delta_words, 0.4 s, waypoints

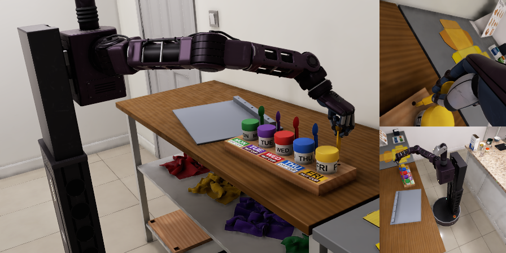R 366 420 1017, -1 100 1, 81 1 -58, 0, tips 13 30 104, 19 41 105, 6 44 105, -9 34 53, -18 33 47. Base. Camera 549, -3 34 94, 100 9 0

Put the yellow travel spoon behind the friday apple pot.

R right 1 down 3 tipaway 0 open 1t500503499i500500499m500498499r500500500l500500500 B500500500
